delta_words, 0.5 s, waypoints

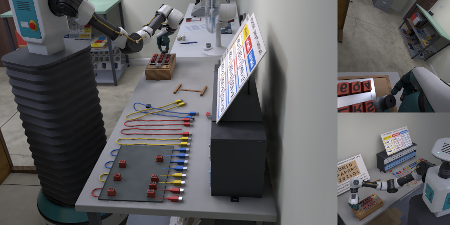R -71 641 1920, 0 100 0, -67 0 74, 18, tips 15 23 124, 15 70 125, 6 43 74, -10 40 66, -21 39 59. Base. Camera 1570, -3 48 88, 100 7 0

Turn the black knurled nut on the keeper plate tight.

R left 1 down 2 ccw 12 open 1t500500500i500500500m500500500r500500500l500500500 B500500500
